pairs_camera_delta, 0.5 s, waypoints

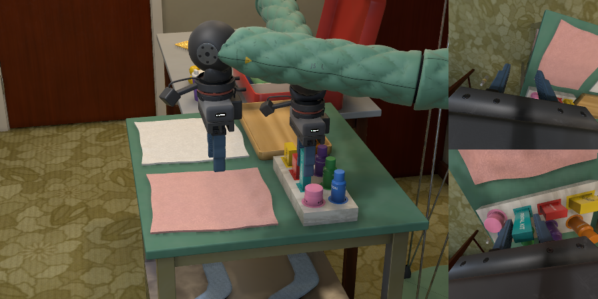R 174 34 1601, 1 90 43, -17 -42 89, 40. L -14 14 1350, 2 90 43, -17 -42 89, 50. Camera 805, -1 -90 -43

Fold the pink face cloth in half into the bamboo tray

R: position x=-23 y=-69 z=-20 rotation rx=-0.2 ry=-12.1 rz=-5.7 | L: position x=-1 y=+7 z=+32 rotation rx=+0.2 ry=+10.5 rz=+5.3 grip=-5
